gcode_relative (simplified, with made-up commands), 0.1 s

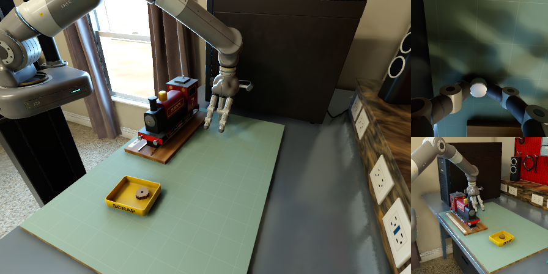R 583 441 36, 0 0 -100, 16 -99 0, 20, tips 0 -24 175, 30 120 161, 0 19 177, -30 116 164. Base. Camera 938 -273 456, -44 71 -55, 84 54 2

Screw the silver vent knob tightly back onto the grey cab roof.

G91 G1 X0.0 Y0.0 Z5.0 A0.0 B0.0 C0.0 S4.9
M100 (thumb) 0.0 -1.6 0.8
M100 (index) 0.0 -1.9 1.7
M100 (middle) 0.0 1.5 1.9
M100 (ring) 0.0 -2.2 1.6
